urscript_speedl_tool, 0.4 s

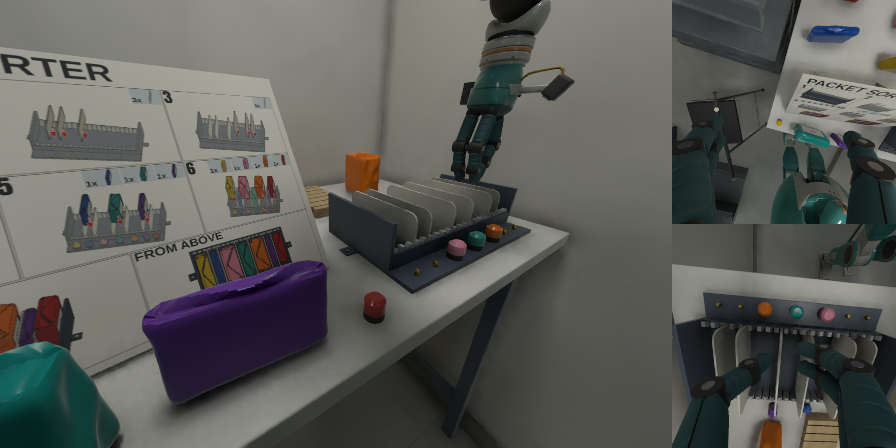R 234 73 383, -2 100 0, -77 -2 -64, 27, tips 0 -22 145, 12 22 147, -12 22 146. L -404 -154 73, 0 100 0, 71 0 71, 126, tips 0 75 145, 12 -74 147, -12 -74 147. Base. Head -45 24. Camera 203, 0 41 91, 100 0 0

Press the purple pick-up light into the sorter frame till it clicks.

speedl(in_tool([-0.252, -0.066, -0.001, 0.03, 0.03, -0.42]), a=5) # right
rq_move(196) # right
set_thumb([0.000, 0.000, 0.000]) # right
set_index([0.000, 0.000, 0.000]) # right
set_middle([0.000, 0.000, 0.000]) # right
speedl(in_tool([0.000, 0.000, 0.000, 0.00, 0.00, 0.00]), a=5) # left
rq_move(0) # left
set_thumb([0.000, 0.000, 0.000]) # left
set_index([0.000, 0.000, 0.000]) # left
set_middle([0.000, 0.000, 0.000]) # left
set_base([0.000, 0.000, 0.000])
set_head([0.00, 0.00])
